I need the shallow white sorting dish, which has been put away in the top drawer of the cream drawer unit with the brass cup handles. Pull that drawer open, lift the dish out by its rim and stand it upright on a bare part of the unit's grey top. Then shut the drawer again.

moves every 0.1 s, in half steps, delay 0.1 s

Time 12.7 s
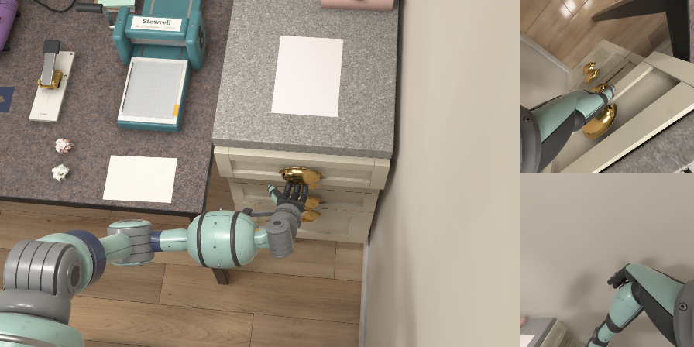C565 R485746240516551584598500481096t515488623i521606624m504606625r487607622e436784153 L499851407526494596499400494000t565405580i523420605m505416611r487421606e408836363

L489500413492506503500
L488500411494506502500r500502499
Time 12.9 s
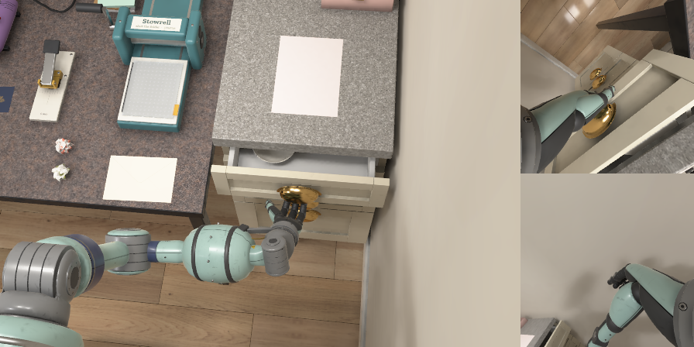C565 R485746241516551584598500481096t515488623i521606624m504606625r487607622e436784153 L498851397529497596499400497000t565405580i523420605m505416611r487422605e407837359

L487498410494506502500
L487498407494506502500
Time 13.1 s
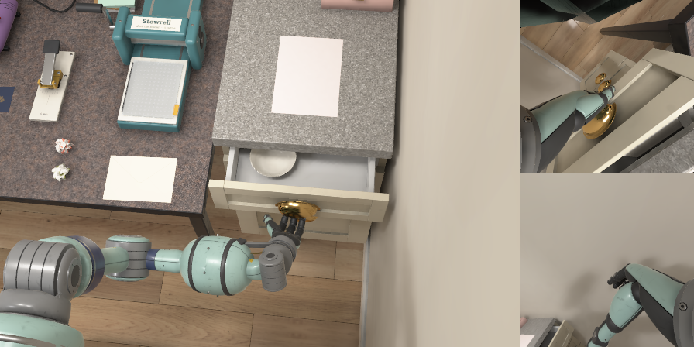C565 R485746241516551584598500481096t515488623i521606624m504606625r487607622e436784153 L497851388530499595500400499000t565405580i523420605m505416611r487422605e406839356

L488498408493504500500
L487498410493504500500m500500501
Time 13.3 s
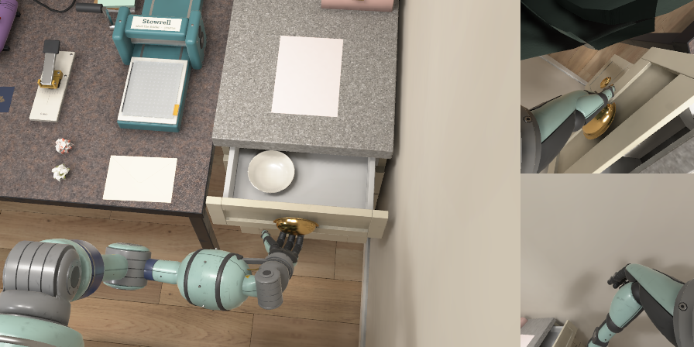C565 R485746241516551584598500481096t515488623i521606624m504606625r487607622e436784153 L496851381532500595501400500000t565405580i523420605m505416610r487422605e406839354

L488498411494506502500m500500501e516512445
L489498413494506502500r500501500
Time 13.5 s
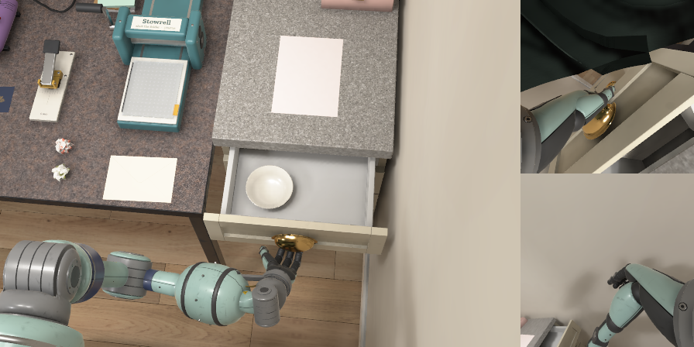C565 R485746241516551584598500481096t515488623i521606624m504606625r487607622e436784153 L495851372533502594501400502000t565405580i523420605m505416610r487422605e406841349

L489498420494506502500
L490498434r500500499
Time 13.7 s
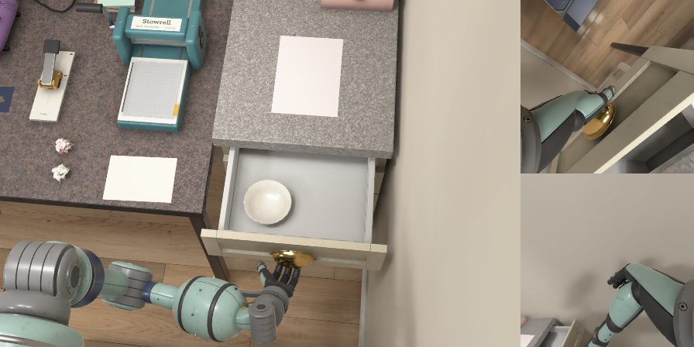C565 R485746241516551584598500481096t515488623i521606624m504606625r487607622e436784153 L494851363534504594502400504000t565405580i523420605m505417610r487422606e407842344

L492500453496504501500
L495510476m500499502
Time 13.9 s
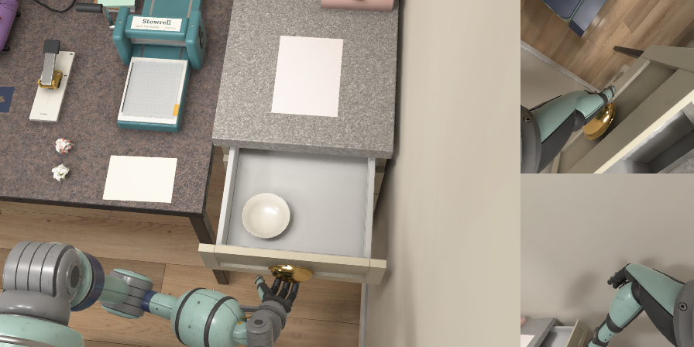C565 R485746241516551584598500481096t515488623i521606624m504606625r487607622e436784153 L493851354536506593502400505000t565405580i523420605m505417610r487422606e407843339

L497524492
L497534500m500497502
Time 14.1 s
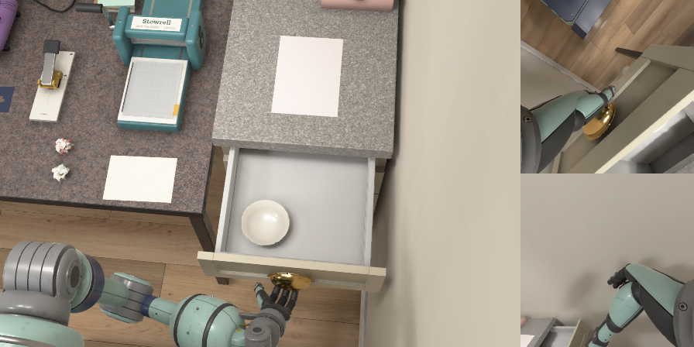C565 R485746241516551584598500481096t515488623i521606624m504606625r487607622e436784153 L493853352536507593503400506000t565405580i523420605m505417611r487422605e406843338

L498534501
L496526495498504501500r500500501
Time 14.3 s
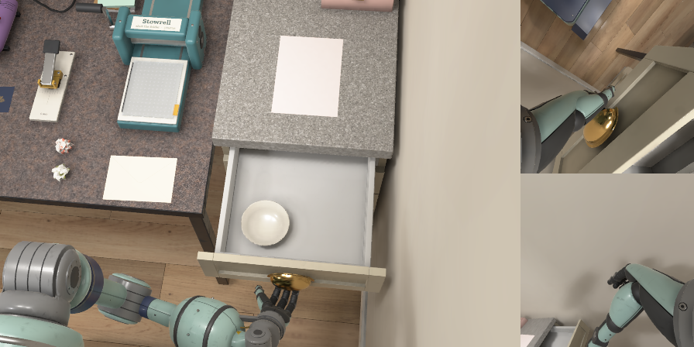C565 R485746241516551584598500481096t515488623i521606624m504606625r487607622e436784153 L493857352537507593503400507000t565405580i523420605m505416612r487422605e405843338

L496514485496510501500
L495500471492518503500m500500499
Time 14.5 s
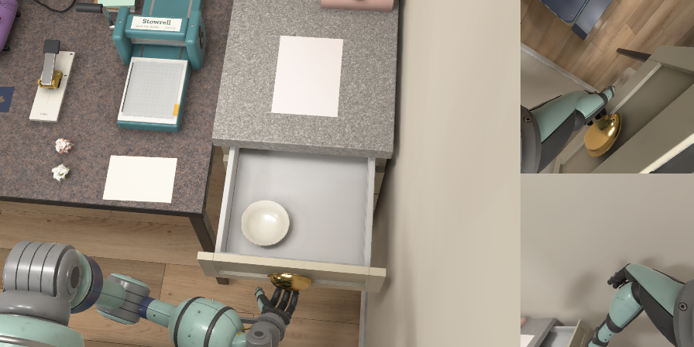C565 R485746241516551584598500481096t515488623i521606624m504606625r487607622e436784153 L493859351538508592503400507000t565405580i523420605m505415612r487422605e405843338

L494488459489524506500m500501499
L497470460484528509500
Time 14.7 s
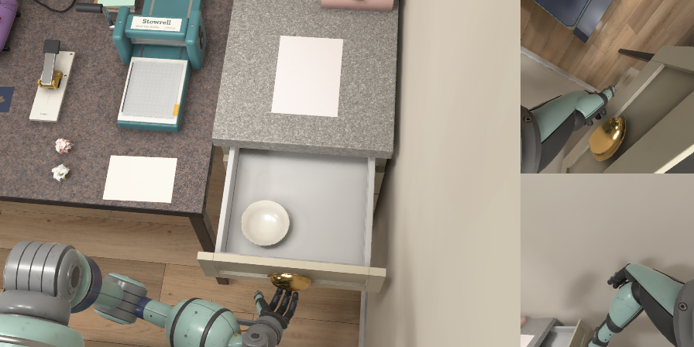C565 R485746241516551584598500481096t515488623i521606624m504606625r487607622e436784153 L493859347545512588506401510000t565405580i523420605m505415612r487422606e402844339

L499456468483530511500
L501456482484526509500
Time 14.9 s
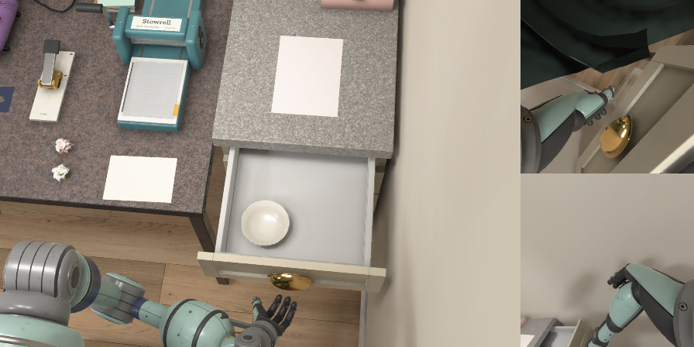C565 R485746241516551584598500481096t515488623i521606624m504606625r487607622e436784153 L493856342554519582511402516000t565405580i523420605m505415611r487422606e402843339

L501466492489520508500
L499480498
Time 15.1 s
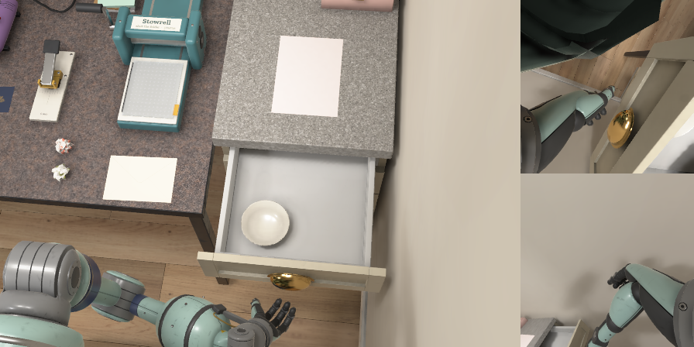C565 R485746241516551584598500481096t515488623i521606624m504606625r487607622e436784153 L493853341560525576515403519000t565405580i523420605m505416611r487422606e402843340

L498492501498502501500
hold
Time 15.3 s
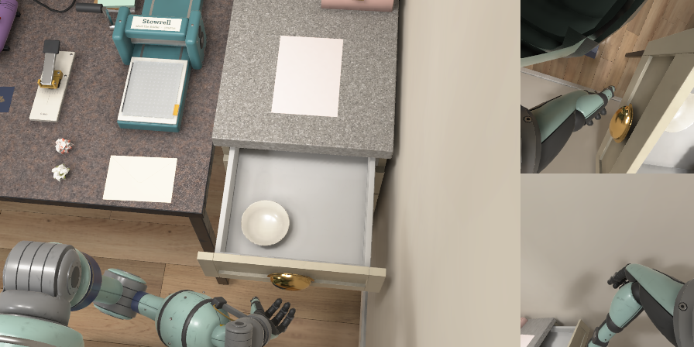C565 R485746241516551584598500481096t515488623i521606624m504606625r487607622e436784153 L494850340563528573518404521000t565405580i523420605m505416611r487422606e403843341

L497500500
L497500500i500500501
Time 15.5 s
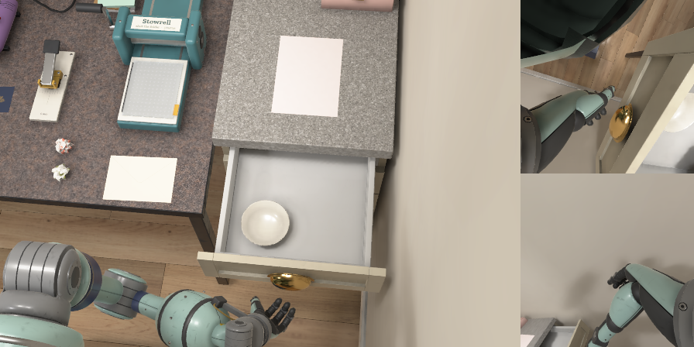C565 R485746241516551584598500481096t515488623i521606624m504606625r487607622e436784153 L494850340562528573518404521000t565405580i523420605m505416611r487422606e403843341

Lt507509506i500497507m500499501
Lt511537524i500490516m500495506r500511496
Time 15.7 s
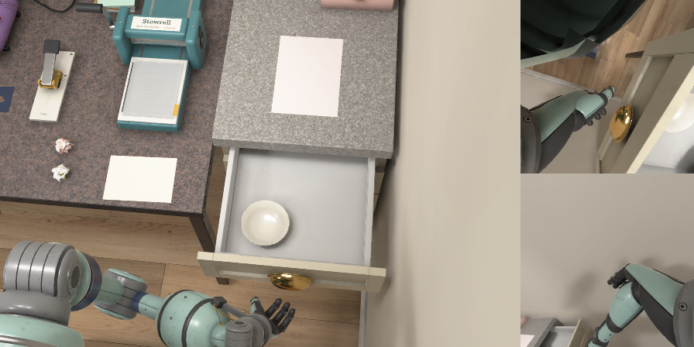C565 R485746241516551584598500481096t515488623i521606624m504606625r487607622e436784153 L494850340562528573518404521000t565405580i523419606m505416611r487422606e403843341

Lt494567539i500477516m501487510r501524487
Lt457586536i500479510m501482511r503533469
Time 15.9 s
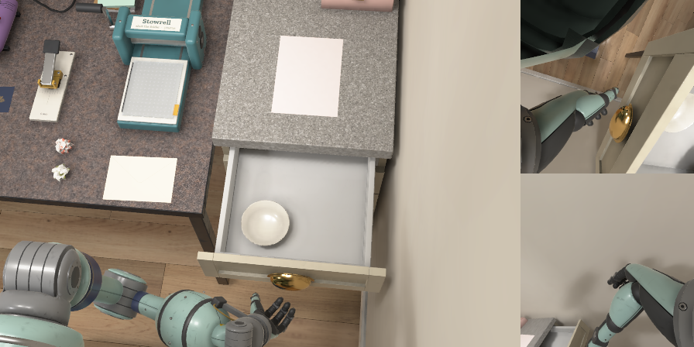C565 R485746241516551584598500481096t515488623i521606624m504606625r487607622e436784153 L494850340562528573518404521002t574428597i523411618m505411616r487430603e403843341

Lt443569519i500492503m501488506r503525468
Lt460540503m501493503r502511478
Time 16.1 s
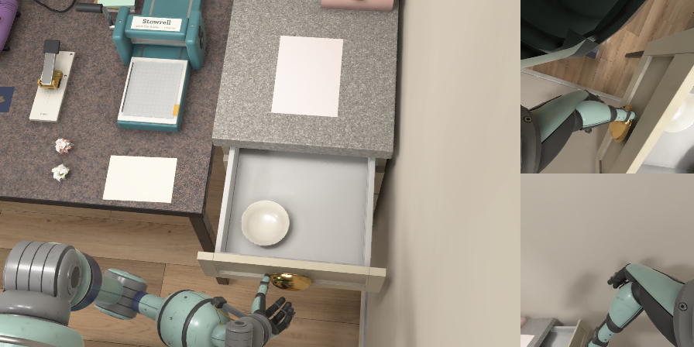C565 R485746241516551584598500481096t515488623i521606624m504606625r487607622e436784153 L494850340562528573518404521074t547485625i524393624m506398624r489454582e403843341

Lt481518497i500501500m500497501r501503491
Lt492507498r500501496
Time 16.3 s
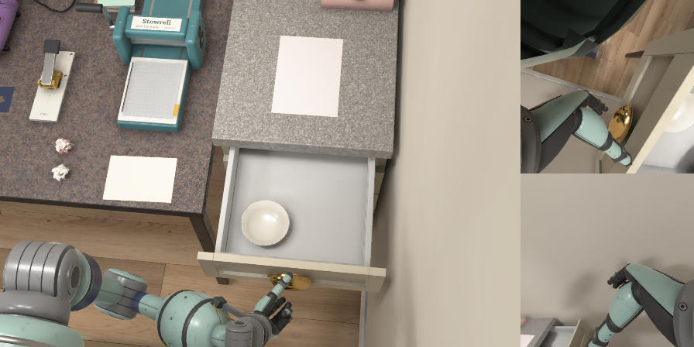C565 R485746241516551584598500481096t515488623i521606624m504606625r487607622e436784153 L494850340562528573518404521095t521508625i523400626m506395625r490459569e403843341

Li501494498
L499496498499500496500t498497500i501499499m500503500
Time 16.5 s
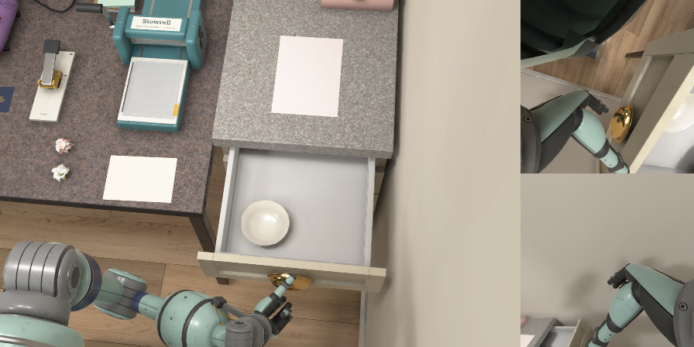C565 R485746241516551584598500481096t515488623i521606624m504606625r487607622e436784153 L494850340562528573518404521096t516512623i523399626m506394625r490460567e403843341

L505486494499494483500t500494501i500503499m500507500
L511474492500488470500t500491501i500506499m500509500
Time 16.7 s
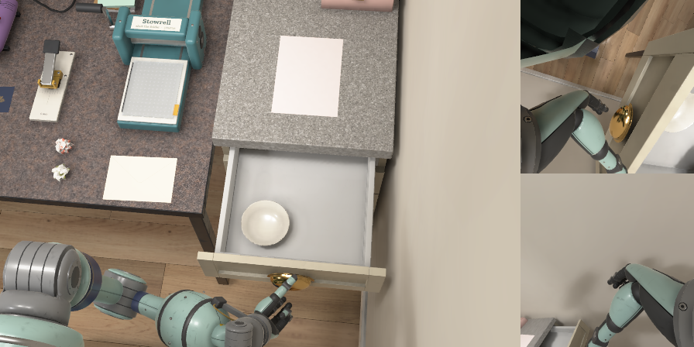C565 R485746241516551584598500481096t515488623i521606624m504606625r487607622e436784153 L494850340563526573515404522096t515510624i524400626m506396625r490460566e403843340

L518462491499482458500t500490501i500508499m500510500
L525454493495480451500t500490500i500508500m500510500e532494509
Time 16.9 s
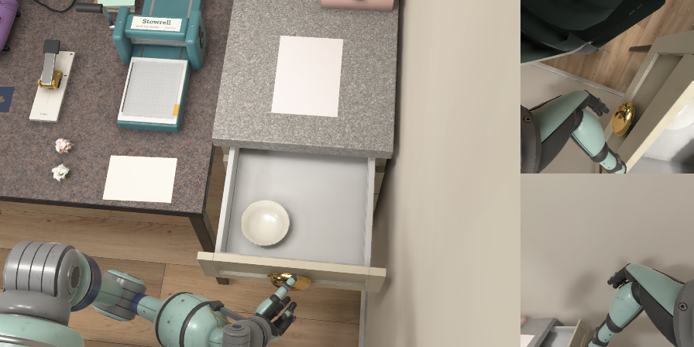C565 R485746241516551584598500481096t515488623i521606624m504606625r487607622e436784153 L496846339561518577501403522085t515504624i523405625m506402625r490460566e403843339

L529448495491478449500t500490500i500509500m500511500e547488529
L531446504487476450500t500489500i500510500m500511500e546490510
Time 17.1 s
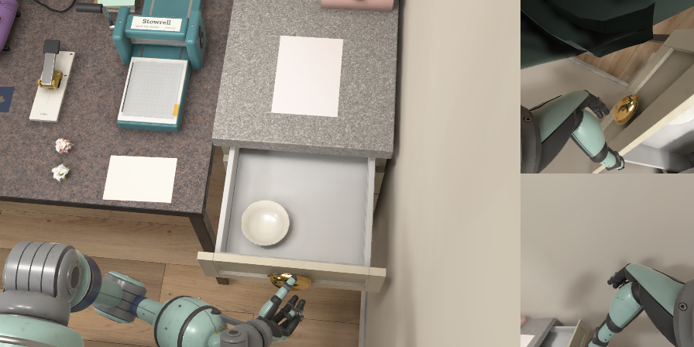C565 R485746240516551584598500481096t515488623i521606624m504606625r487607622e436784153 L499841338557509582480405524073t515497624i523410625m506409625r490460566e406842343

L531446511481474452500t500489500i500511500m500511500e542492493
L532444516478474454500t500489500i500511500m500511500e549490495
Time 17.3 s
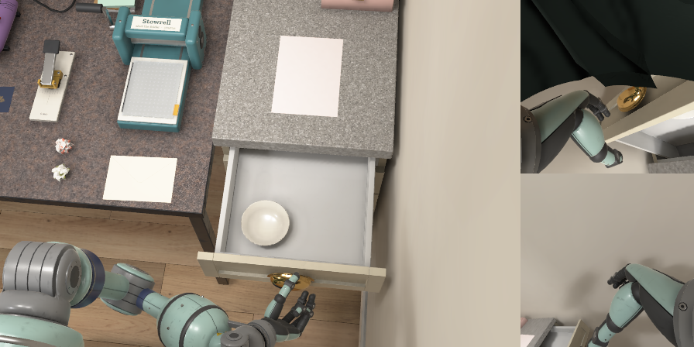C565 R485746241516551584598500481096t515488623i521606624m504606625r487607622e436784153 L502835339550504587460412527059t515490624i523417625m506416625r490460566e409842342

L530444523474472459500t500490500i500511500m500511500e554490494
L527448529471470462500t500490500i500510500m500510500e554488489
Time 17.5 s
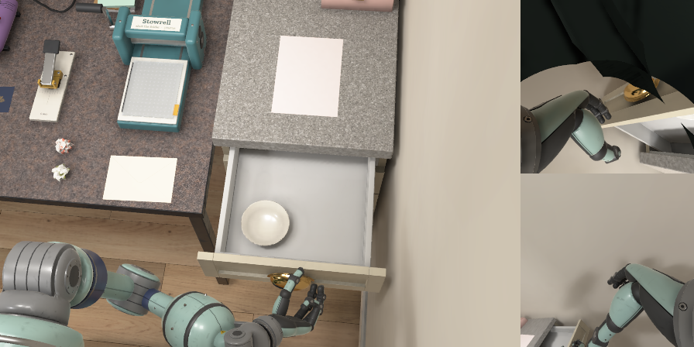C565 R485746241516551584598500481096t515488623i521606624m504606625r487607622e436784153 L506828341541504591443423529045t515484624i523424625m506423625r490460566e414841343

L524452535468468464500t500492500i500505500m500505500e558484496
L519456538467466467500t500497500i500504500m500504500e557482489
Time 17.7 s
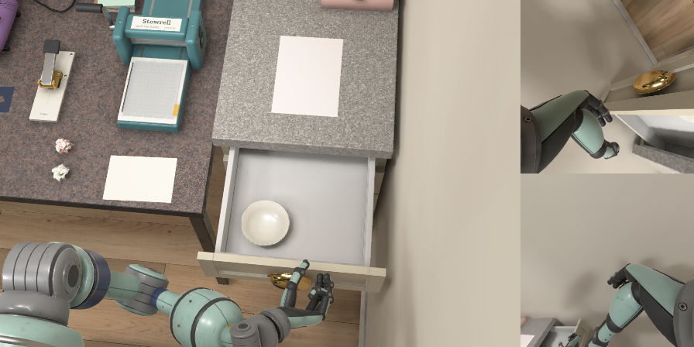C565 R485746241516551584598500481096t515488623i521606624m504606625r487607622e436784153 L508825344534508594433432530035t515479625i523429625m506429625r490460566e416840342

L513462540467464473500i500501500m500501500e553484484
L506470541466462475500t501490498i500506499m500506499r500500499e554480494
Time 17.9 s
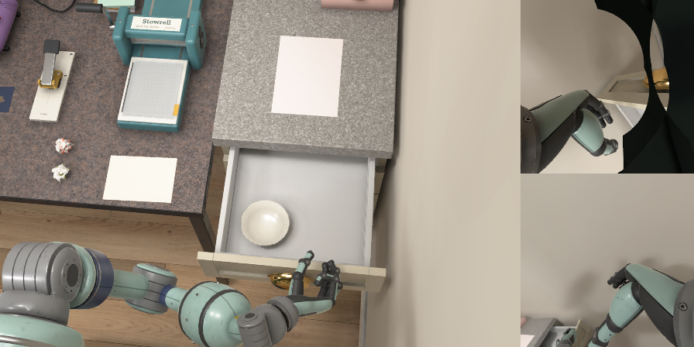C565 R485746241516551584598500481096t515488623i521606624m504606625r487607622e436784153 L510819350520520596419448527029t515476625i523432625m506431625r490460566e423838341

L501476544467460477500t500498500i500501500m500501500r500499500e547482492
L495482546470458477500i500499500r500500501e540486480
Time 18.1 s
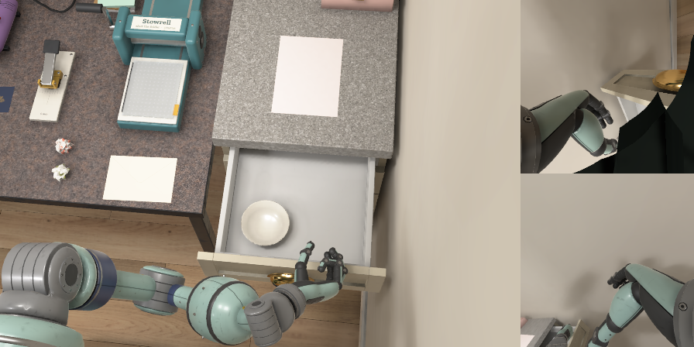C565 R485746241516551584598500481096t515488623i521606624m504606625r487607622e436784153 L511817354508531595411459520021t516471624i524435625m506434625r490460566e428836341

L490490546470456477500r500500501
L484496548470456477500
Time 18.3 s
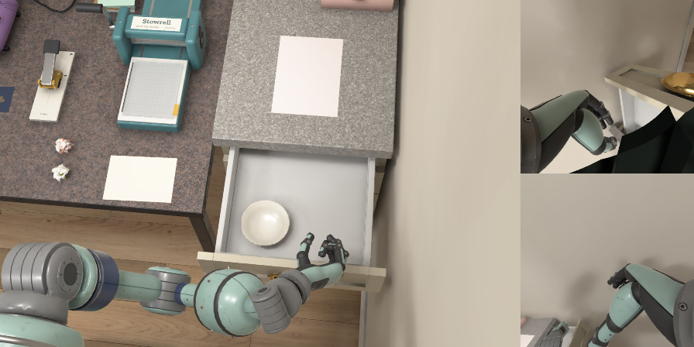C565 R485746241516551584598500481096t515488623i521606624m504606625r487607622e436784153 L510816359495542591405469509025t515473624i523433625m506433625r490460566e430836338

L479500549471456479500
L478504550473456478500
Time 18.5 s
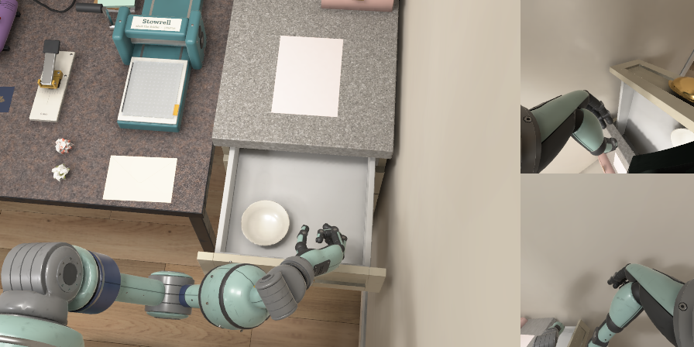C565 R485746241516551584598500481096t515488623i521606624m504606625r487607622e436784153 L508816364484553583403477496026t515474625i524433625m506433625r490460566e432835336

L473508551475454477500
L470512550476454475500
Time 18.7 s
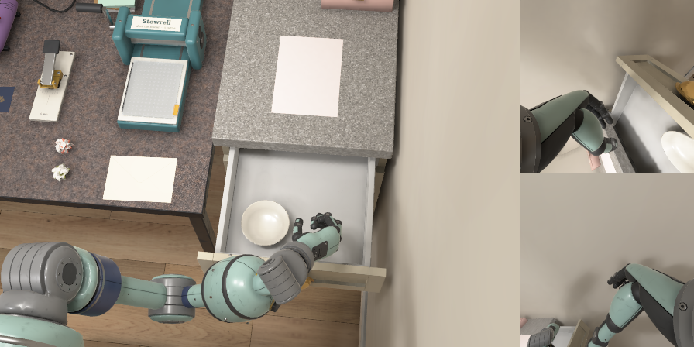C565 R485746241516551584598500481096t515488623i521606624m504606625r487607622e436784153 L505817370475563574403484481026t515474625i524433625m506433625r490460566e433835335

L469516549476456475500
L468518550476456475500
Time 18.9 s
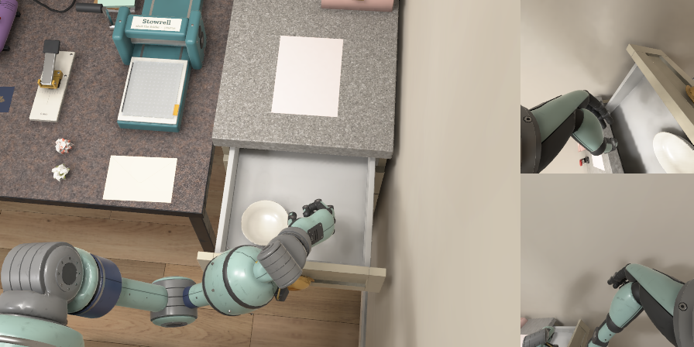C565 R485746241516551584598500481096t515488623i521606624m504606625r487607622e436784153 L502819375470572562407491465026t515474625i524433625m506433625r490460566e433835333

L465520549478456474500
L465522549477456473500
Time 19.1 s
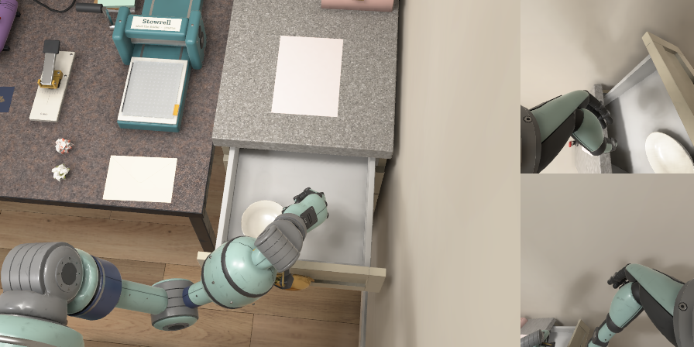C565 R485746241516551584598500481096t515488623i521606624m504606625r487607622e436784153 L498822380467580550413495450026t515474625i524433625m506433625r490460566e433835332

L464524548475456471500
L466522544475458471500
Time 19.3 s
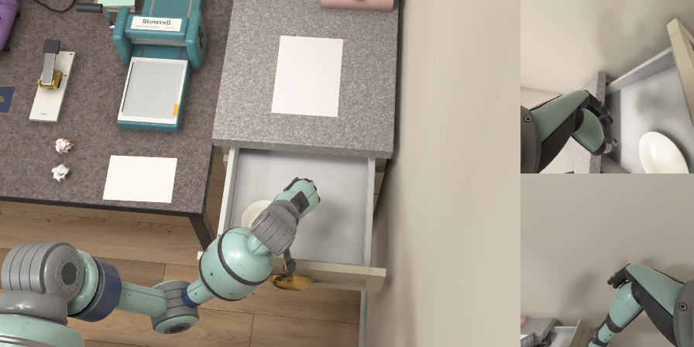C565 R485746241516551584598500481096t515488623i521606624m504606625r487607622e436784153 L495824383468586540420498440026t515474625i524433625m506433625r490460566e433835331

L467522543475458471500
L469524541475458471500
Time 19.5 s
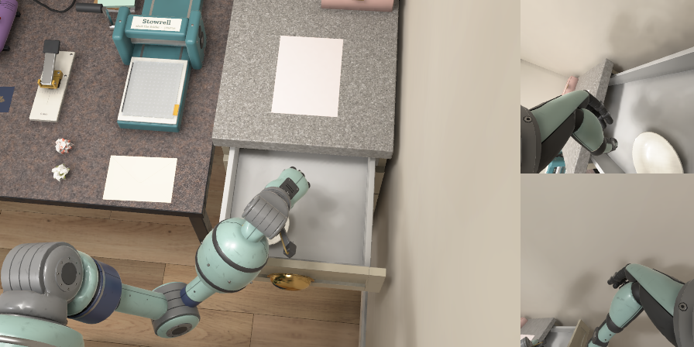C565 R485746241516551584598500481096t515488623i521606624m504606625r487607622e436784153 L491828389475594523434500425026t515474625i524433625m506433625r490460566e433835329

L469524539473460471500
L471524535471462469500
